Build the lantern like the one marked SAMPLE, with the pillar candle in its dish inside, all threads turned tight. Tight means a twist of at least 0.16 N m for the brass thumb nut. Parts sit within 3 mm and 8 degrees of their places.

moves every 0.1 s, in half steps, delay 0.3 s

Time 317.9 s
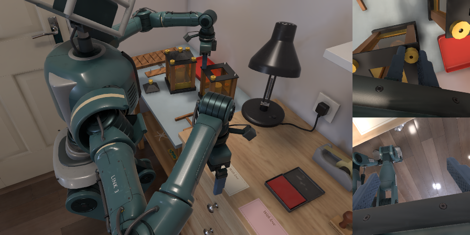C541 R521642356500600500528500404110e484612295 L535660519500600502512498599021e466617546

L502500501500374500500
L502500501500374500500
L500502500500376500500
L500500500500376500500
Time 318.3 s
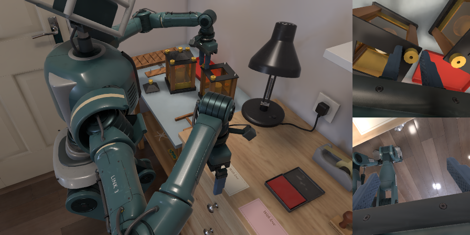C541 R521642356500600500528500404110e484612295 L534659519500600502441498581030e466618546

L500500500500374500500e500500500
L498500499500374500500
L500500500500374500500
L500500500500374500500
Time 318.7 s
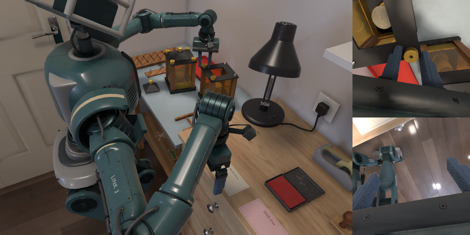C541 R521642356500600500528500404110e484612296 L535659519500600502400500493030e466618546

L500500500498374499500e496500502
L500500500498374499500
L500500500500376500500
L500500500500376500500
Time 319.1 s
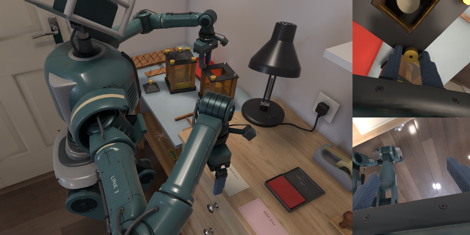C541 R521642356500600500528500404110e484612296 L535659519500600502444502417030e466619546

L500500500500374500500
L500500500500374500500e500498500
L500500500500374500500
L500500500500376500500
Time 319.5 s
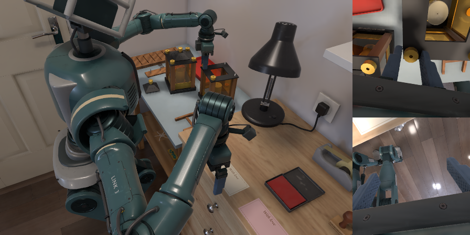C541 R521642356500600500528500404110e484612296 L535659519500600502529502404030e467620546

L499500502500376500500
L500500500501374498500
L500500500501374498500
L500500500498392499484e500502500
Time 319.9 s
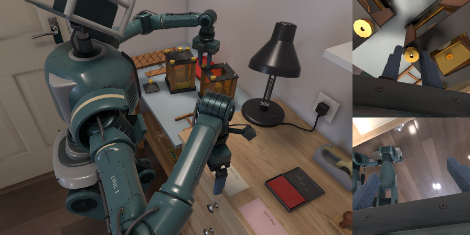C541 R521642356500600500528500404110e484612296 L534659519499600502593501464030e467621546

L500500500498476499500
L500500500500566500492
L498500499502614501500
L498500499502624501500e499492502
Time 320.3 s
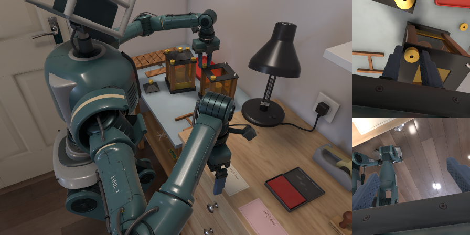C541 R521642356500600500528500404110e484612296 L535659519500600502592499540022e467621546

L498500499500626500495
L498500499499626502500
L498500499499626502500
L498500499502626501500e503492499
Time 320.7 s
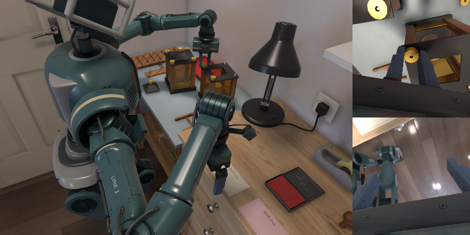C541 R521642356500600500528500404110e484612296 L535659519500600503593501464022e467620546

L498500499502626501500
L498500499500626500500
L498500499499624502500
L498500499501624503500e500494500
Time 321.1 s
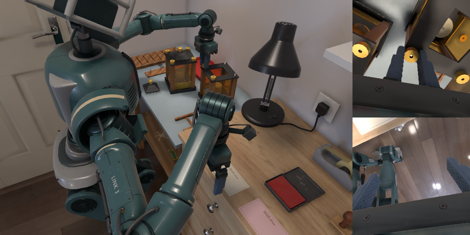C541 R521642356500600500528500404110e484612296 L535659519500600503529502404022e466619546

L498500499502626501500
L498500499500626500500
L498500499500626500500
L498500499502626501500e499490502
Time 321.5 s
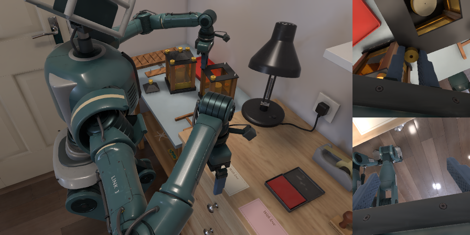C541 R521642356500600500528500404110e484612295 L535659519500600502444502417022e466619546

L498500499502626501500
L498500499499626502500
L498500499499626502500
L498500499502626501500
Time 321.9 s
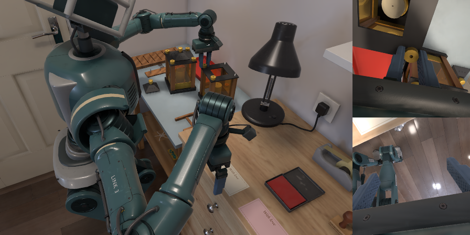C541 R521642356500600500528500404110e484612296 L535659519500600503400501493022e466618546

L498500499502624501500e500494500
L498500499500624500500
L498500499499626502500
L498500499500618500500
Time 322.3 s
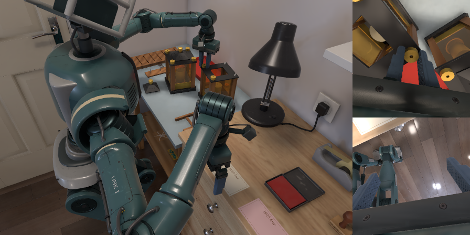C541 R521642356500600500528500404110e484612296 L535659519500600503432498573022e466618546

L498498499500576500500
L498498499500530500500
hold
hold
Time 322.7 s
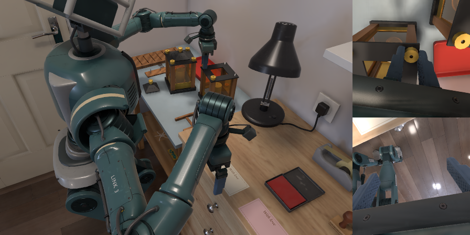C541 R521642356500600500528500404110e484611295 L535659519500600502509498600022e466617546

L498498499502456501514e503492499
L498500499500412500508
L500500500500390500500
L502500501500390500500
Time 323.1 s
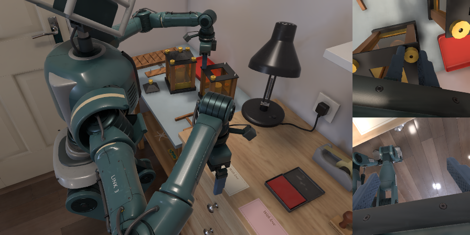C541 R521642356500600500528500404110e484612295 L535659519500600502513498599022e466617546

L500500500500388500500
L500500500500390500500
L500500500498390499500e500500500
L500500500498390499500
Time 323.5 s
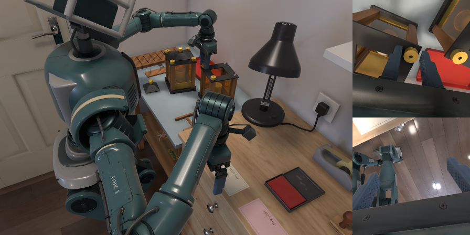C541 R521642356500600500528500404110e484612296 L535659519500600503440498580030e466618546

L500500500500390500500
L500500500500390500500
L500500500500390500500e500500500
L500500500500390500500
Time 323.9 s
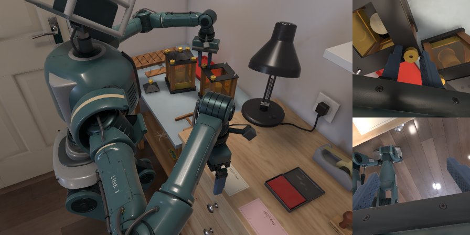C541 R521642356500600500528500404110e484612296 L534659519500600502401500514030e466618546

L500500500500390500500
L500500500500390500500
L500500500500390500500e500500500
L500500500500406500484
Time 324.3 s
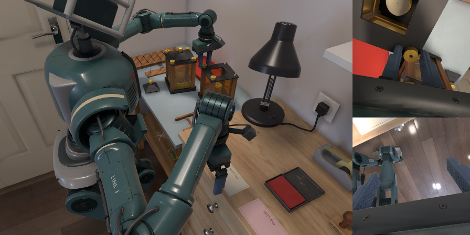C541 R521642356500600500528500404110e484612296 L535659519500600502420502439030e466619546

L500500500500482500500
L500500500500564500500
L500500500500608500500
L500500500500616500500e499490502
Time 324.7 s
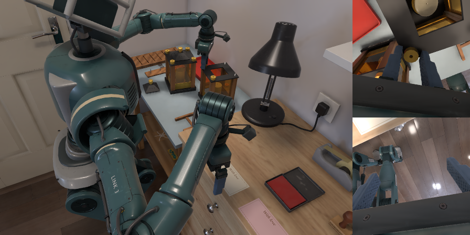C541 R521642356500600500528500404110e484612296 L535659519500600503477502403022e467619546

L500500500500618500500
L500500500500618500500
L500500500500618500500
L498500499500618500500
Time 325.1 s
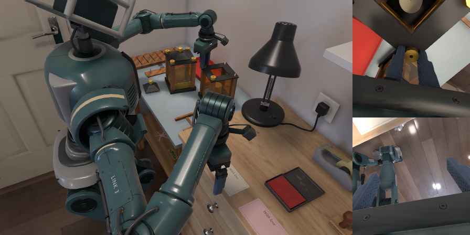C541 R521642356500600500528500404110e484612296 L535659519500600502417501444022e466618546

L498500499502618501500
L498500499502610501500e503492499
L500500500500572500500
L499500502500528500500
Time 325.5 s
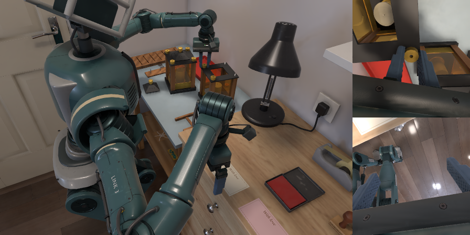C541 R521642356500600500528500404110e484612296 L535659519500600502403500525022e466618546

hold
hold
L502500501500536500490
L501500503500566500500
